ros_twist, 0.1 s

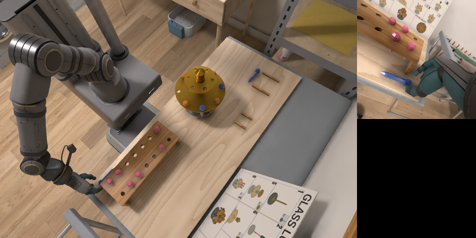R 300 -305 49, 4 22 -97, 98 -18 0, 20, tips 12 17 104, 13 62 105, 5 37 62. Base. Camera 619 -126 804, -30 24 -92, 77 64 -8

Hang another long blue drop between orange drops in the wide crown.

twist: {linear: {x: 0.001, y: 0.015, z: -0.049}, angular: {x: 0.00, y: 0.00, z: 0.00}}
gripper: {position: 0.011}
thumb: {thumb_x: -0.010, thumb_y: 0.050, thumb_z: 0.000}
index: {index_x: 0.000, index_y: -0.050, index_z: 0.000}
middle: {middle_x: 0.000, middle_y: 0.000, middle_z: 0.000}
cmd_vel: {linear: {x: 0.000, y: 0.000}, angular: {z: 0.00}}
